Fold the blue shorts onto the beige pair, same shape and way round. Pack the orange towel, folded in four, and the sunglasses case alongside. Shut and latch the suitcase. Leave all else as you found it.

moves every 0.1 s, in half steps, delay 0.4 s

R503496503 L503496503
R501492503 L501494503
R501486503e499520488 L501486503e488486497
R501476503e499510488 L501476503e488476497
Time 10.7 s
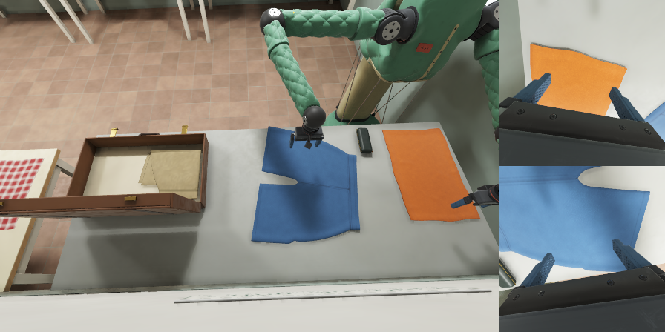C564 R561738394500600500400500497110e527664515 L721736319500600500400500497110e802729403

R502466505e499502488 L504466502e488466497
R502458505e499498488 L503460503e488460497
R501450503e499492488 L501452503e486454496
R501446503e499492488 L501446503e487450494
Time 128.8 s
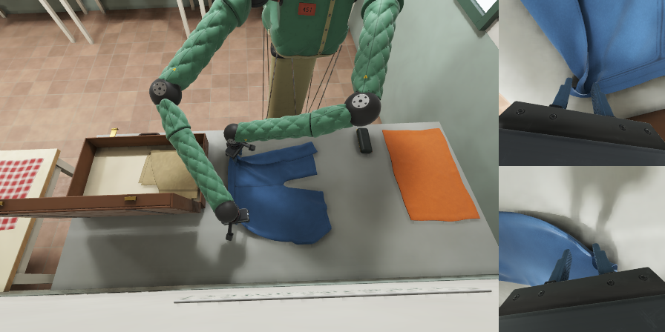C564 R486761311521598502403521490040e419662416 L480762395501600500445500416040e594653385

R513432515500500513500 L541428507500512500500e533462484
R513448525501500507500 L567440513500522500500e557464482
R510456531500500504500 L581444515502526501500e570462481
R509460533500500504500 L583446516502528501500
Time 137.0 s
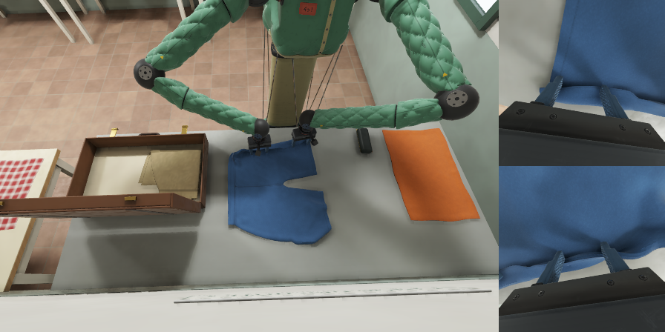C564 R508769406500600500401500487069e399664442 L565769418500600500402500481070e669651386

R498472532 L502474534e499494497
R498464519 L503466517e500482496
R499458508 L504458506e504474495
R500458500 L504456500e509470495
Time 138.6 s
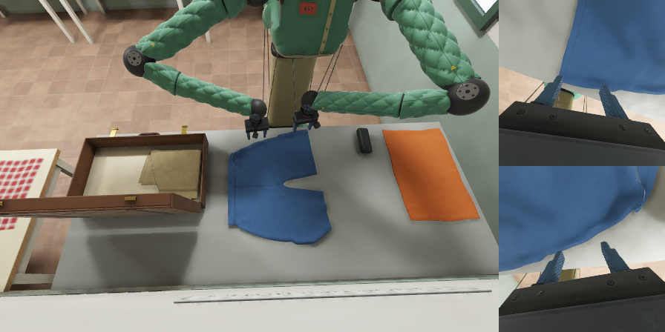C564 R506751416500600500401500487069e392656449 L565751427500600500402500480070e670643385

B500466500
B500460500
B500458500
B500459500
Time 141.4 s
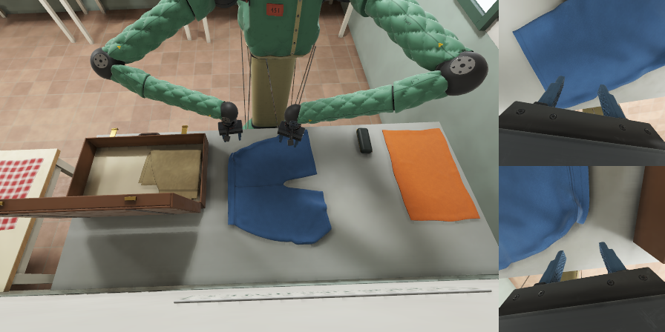C564 R475750412500600500401500489063e361656446 L545742399500600500411500545064e651619387

R504498495 L518490451500534500500
R504498495500500500496 L518490451498534499500e509498504
R503498497 L515490452498534499500e507502503
R503498497500502500500 L515492452500534500497
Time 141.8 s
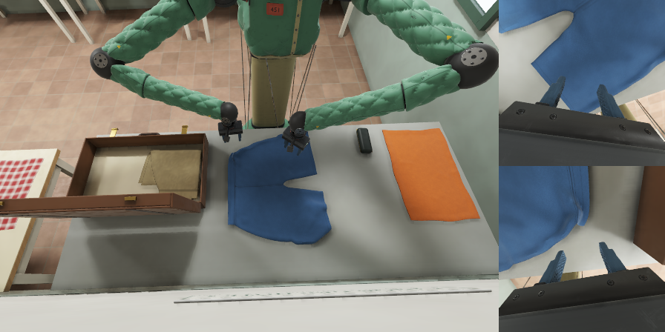C564 R475750411501600500401501490063e361655446 L549739387500600500426500567061e654615389

R502496496 L515490452500534500500
R502498496 L517490453500534500500
R503498497 L517492453500534500500
R504498495499502502497 L516492450500534500500e491494496
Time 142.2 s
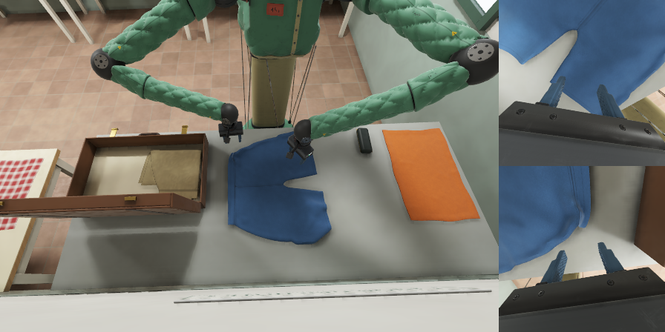C564 R476750410501600500400501491059e362656445 L552738376500600500446500584061e656613390

R504498495 L515492452498534499500
R503498497 L513492451497534501500
R503498497 L513494451499534502500
R503498497500502500500 L514492449500534500500
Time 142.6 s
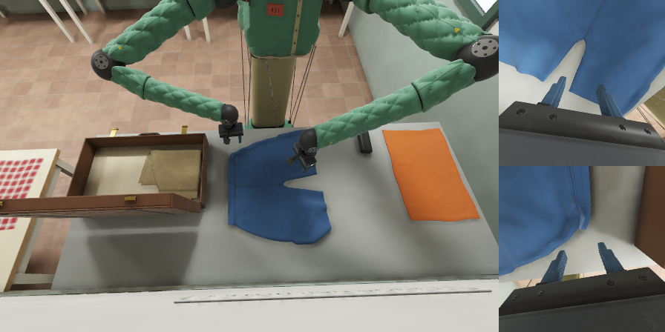C564 R476750408500600500400500492059e362656444 L555737365500600501470499595058e657610390

R503498497 L513494451500534500500e482502492
R503500497 L511494452498536499497e483506490
R503500497 L509494451498536499500e488516492
R504498495500502500500 L510496450500534500500e483518490
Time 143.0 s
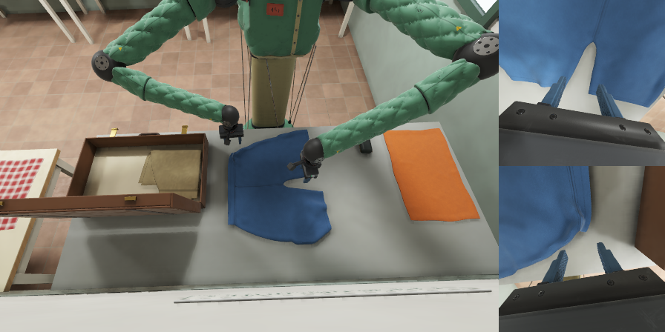C564 R477751407500600500400500492056e363656444 L558736353500600500496500600058e657610390

R503500497 L511500452500534500500e482520492
R503496497498502499497e503504493 L508494449497534501500e481516489
R503498499 L506498452500534500500e477524487
R502496496 L505496452500534500500e474524486
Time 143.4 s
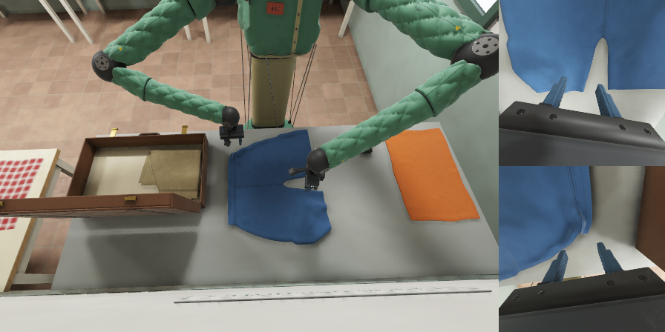C564 R477751406500600500400500493056e363656443 L560736342501600501523499597055e655611389

R503502499 L505506454499534502500e476526489
R503500497e509510491 L506506452497534501497
R503498497500502500500 L506502448498534499500
R503498497 L505502450500534500500
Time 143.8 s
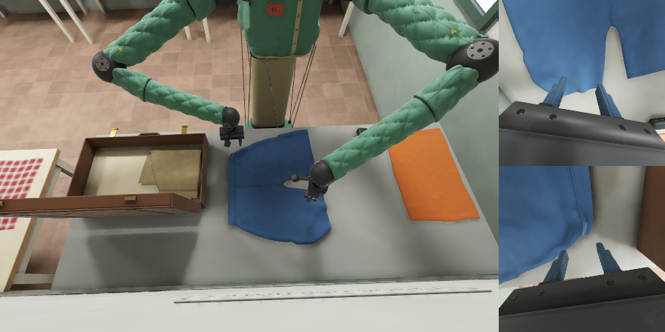C564 R477751405501600500400501494053e364656442 L561735330501600501548499588055e652612388

R504502500 L505512454500534500500
R505498498500502500497 L505508452497534501500
R503498497500502500497 L505508450497534501500
R503500497 L505510450500534500500
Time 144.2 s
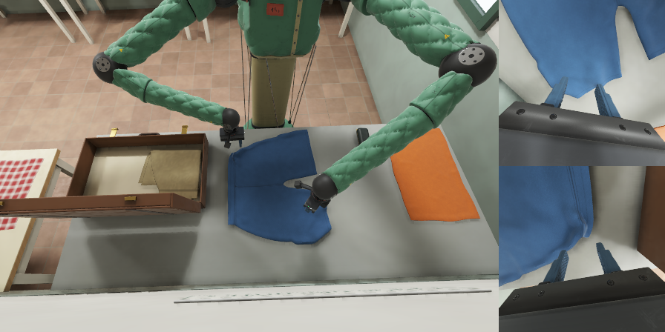C564 R478752404501600500400501495053e364657442 L562737319500600501569499572052e648616386

L503510451500534500500
R503500499 L505512452498534499500e454538486
R503500497500502500500 L505512456498530499500e455534488
L502508461497528501500e456538486
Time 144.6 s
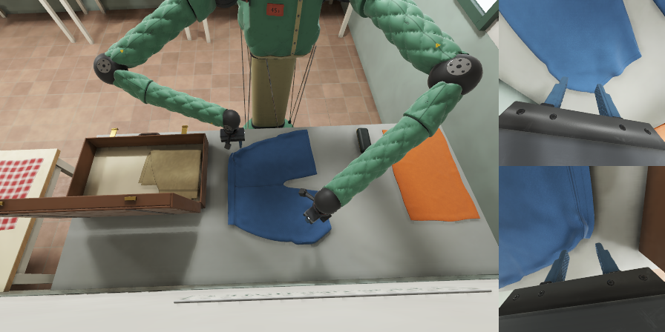C564 R478752403501600500400501496050e364657441 L562740308500600501586500552052e644622384

R504498500 L503506473499520502500
L504504482500514500500
L503500493498508499500
hold
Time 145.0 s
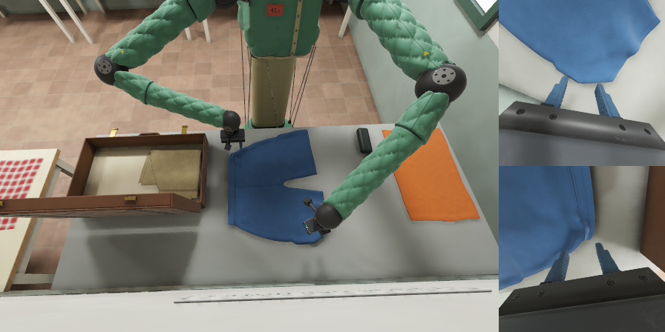C564 R478753402501600500400501497050e365658441 L563743297500600500595500530052e637627382

L501496503
hold
hold
hold
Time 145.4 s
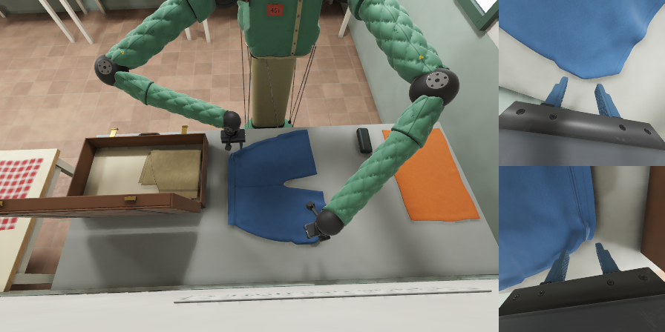C564 R479753402501600500400501497050e365658441 L563744294500600500597500523052e636629382

R502504501
R504512500499500502496
R507520499
R507528499499502502494
R505536498
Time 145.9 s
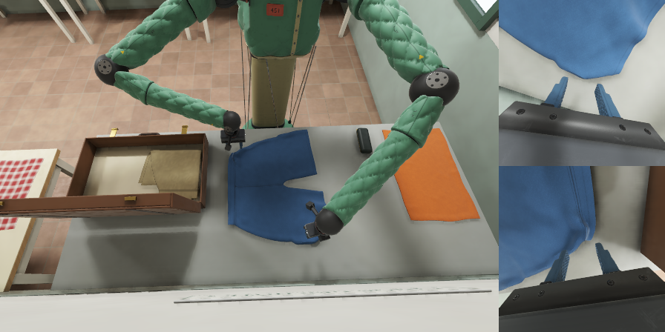C564 R479753402501600500400501497050e365658441 L563744294500600500597500523052e636629382

R504538500
R504536502e515514487
R501532503
R501522503
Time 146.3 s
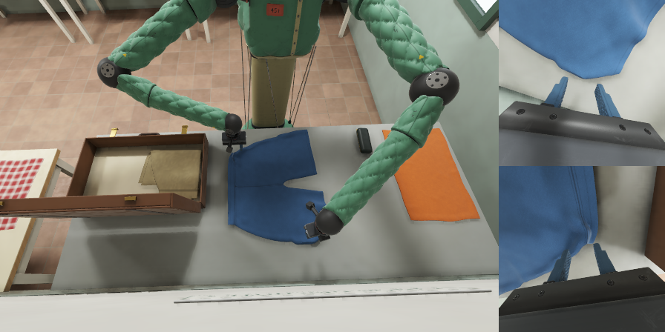C564 R479759401500600500400500498043e367662439 L563744294500600500597500523052e636629382

R501514503
R501506503500500500497
R502500501500500500508
R502498501
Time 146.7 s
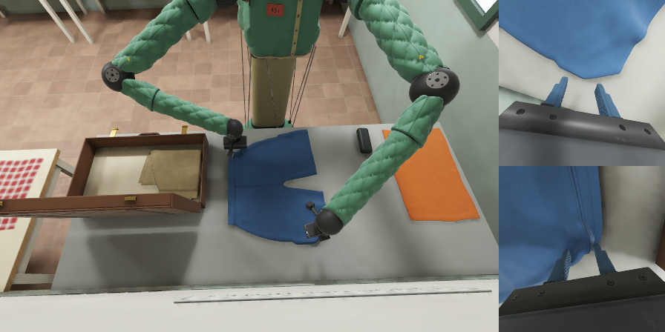C564 R480767401500600500400500498043e369665438 L563744294500600500597500523052e636629382

hold
hold
hold
hold
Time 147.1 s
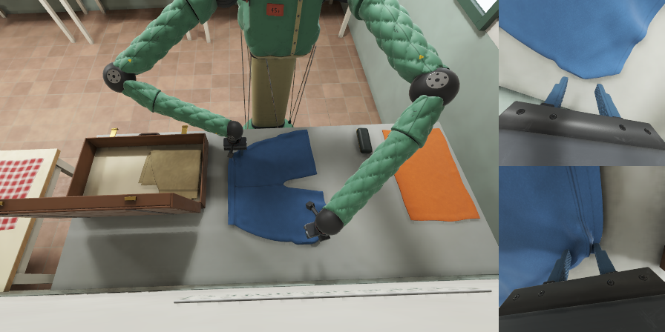C564 R480768401500600500400500498041e369665438 L563744294500600500597500523052e636629382

hold
hold
R501496503
hold
R501498503
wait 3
R501500503
R501502503
hold
R504500502
R504502502500500500505
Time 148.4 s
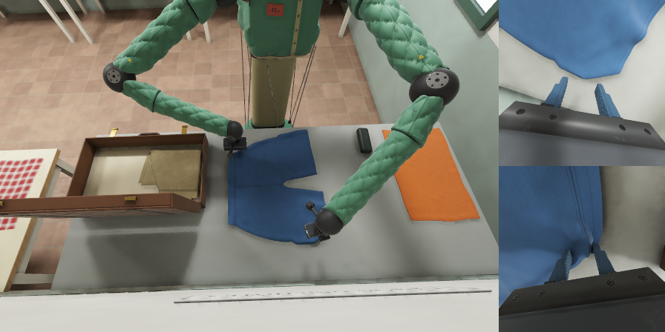C564 R479769401500600500400500498041e369665439 L563744294500600500597500523052e636629382

R499502502
R497500503500500500507
R497500503
R497500503499500502504
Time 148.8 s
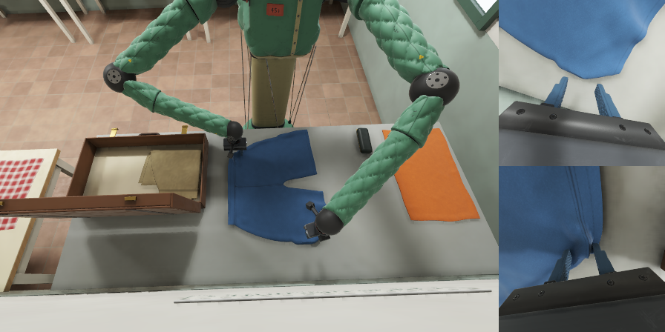C564 R480770401500600500400500498041e370666438 L563744294500600500597500523052e636629382

R497500503
R497500503500500500504
R496502505
R496502505500500500505
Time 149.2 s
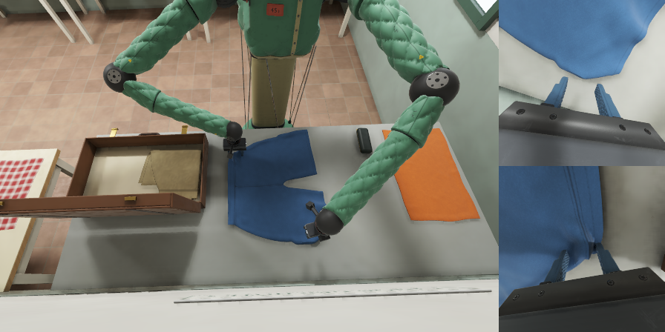C564 R479770401500600500400500498055e369666439 L563744294500600500597500523052e636629382

R497500503
R497500503500500500504
R494500504
hold
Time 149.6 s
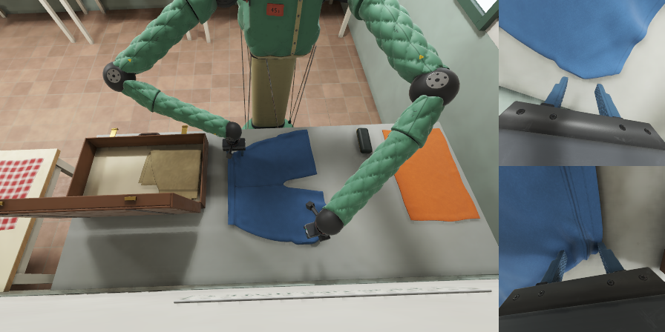C564 R478771401500600500400500498063e368666440 L563744294500600500597500523052e636629382

R498502504
hold
hold
R499490502
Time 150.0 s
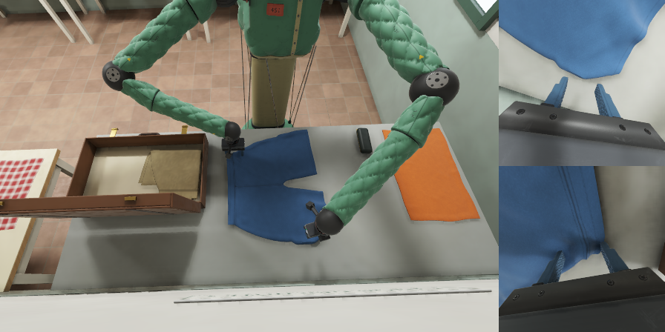C564 R477771401500600500400500498068e368665441 L563744294500600500597500523052e635629382

R498478504
R501462503
R504446500499500502496
R506438492
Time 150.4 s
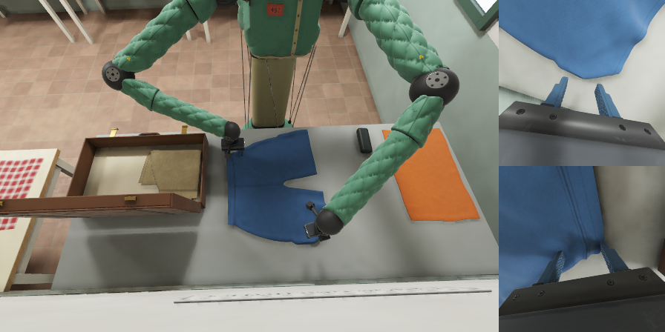C564 R476770402500600500400500498068e367665441 L563744294500600500597500523052e635629382

R505436485502500501493
R507442475e503476479 L504498502
R509450471e507478475
R508462473
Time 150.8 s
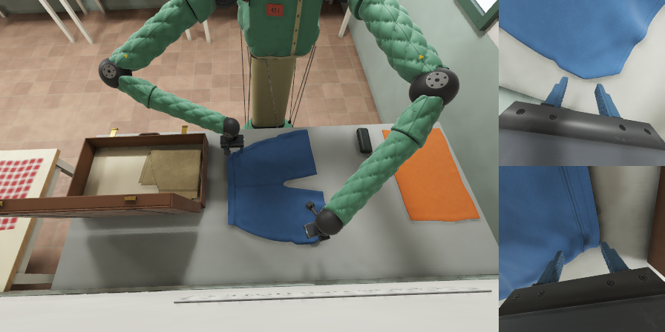C564 R477760401499600499400499498064e366661441 L563744294500600500597500523052e636629382

R504476482 L501496503
R503486493
hold
hold
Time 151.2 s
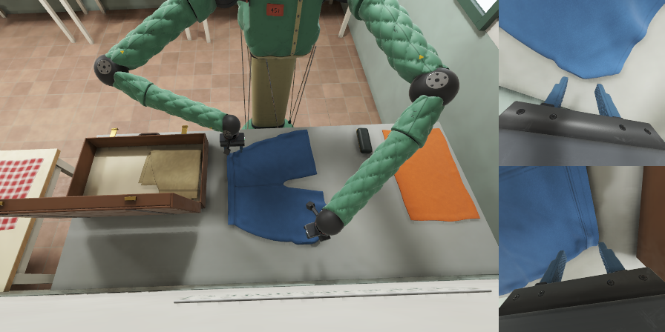C564 R478749394500600500400500498061e366656438 L563744294500600500597500523052e636629382

hold
R502494490 L504498502500502500500
R503490475498498499497 L507498503500506500497
R504484458 L512500503500512500500
R504482443500500500497 L514500504500516500500
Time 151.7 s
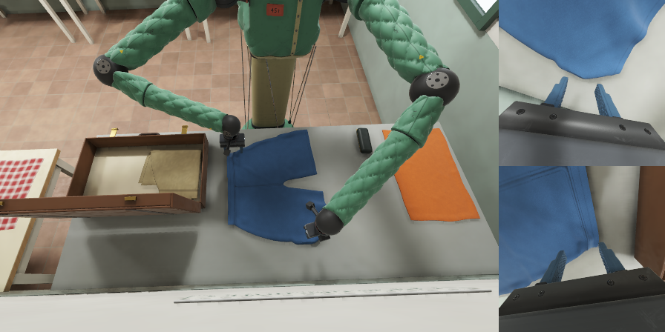C564 R478748393500600500400500498061e366656437 L563744294500600500597500523052e636629382

R505482432 L515502505500518500500
R505484426e527494460 L518504504499518502500
R506486424e531494457 L518506504499520502500
R505488426498500499496e533502460 L517506506500520500500
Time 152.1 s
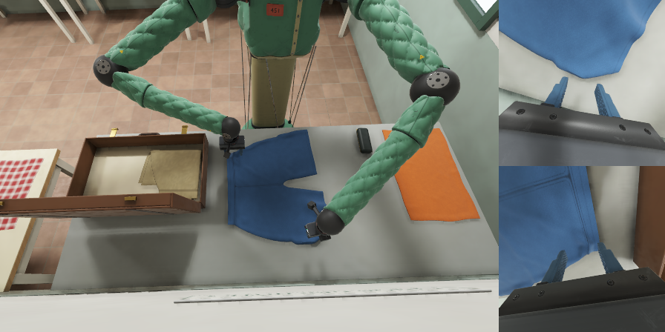C564 R478746386500600500400500497056e368655434 L564744294501600500599499517049e637630382

R504490425e533502462 L516508507500520500500
R503494427 L515508507500520500500
R504494423 L515510507500520500500
R505496427499500502496 L515510507500520500500
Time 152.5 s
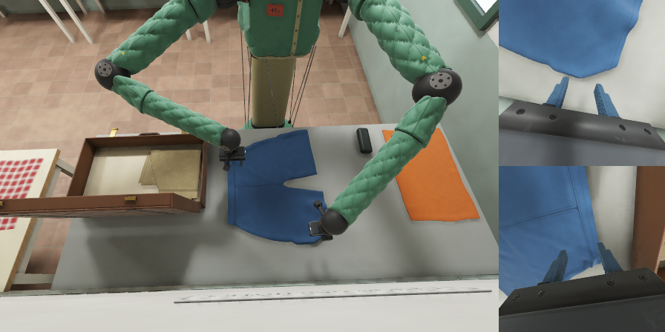C564 R479743369500600500400500497052e373653427 L568746295500600500600500502049e640631383

R505500426 L515512505500522500500e484524497
R505506427 L515514507500522500497e482522496
R502510428 L514516508500522500500
R502514428e550514459 L514516508499522502497
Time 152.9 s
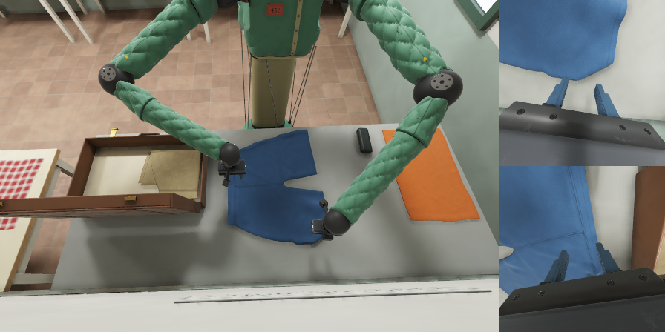C564 R479743352500600500400500497048e379654420 L571749296500600500599500487049e642633384

R503520427498500499500e552514458 L514520508499520502500
R500524428498500499497e553516460 L514522508500520500500
R501524435 L512522508500520500500
R500522443 L510518507498518499500
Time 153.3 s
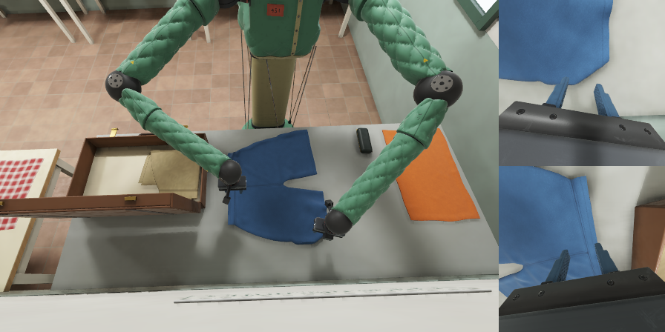C564 R480745336500600500400500497048e387655413 L573753297500600500596500470046e643635385

R501518459 L508512506498512499500
R501510474 L506508507500508500500
R501504487
L502498505500502500500
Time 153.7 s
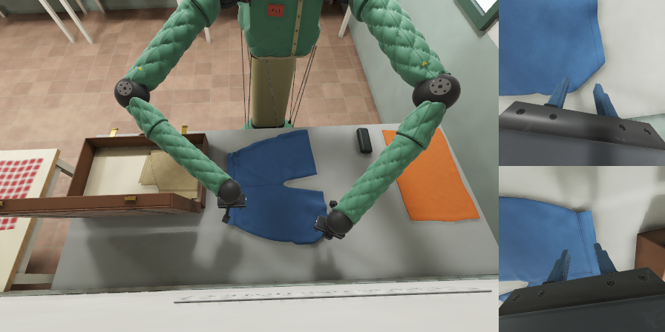C564 R480751320501600500400501497045e395658407 L576758298500600500590500456046e644638386

L501496503
R501496503
hold
hold
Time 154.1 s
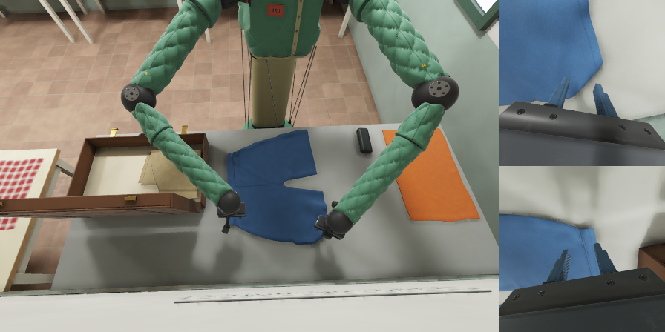C564 R479754314501600500400501497045e398659405 L577760298500600500587500451046e644639386

hold
L501496503
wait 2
R502502501 L501500503
R502510501 L498504504
R501520498 L498508504
R502526495 L501512503
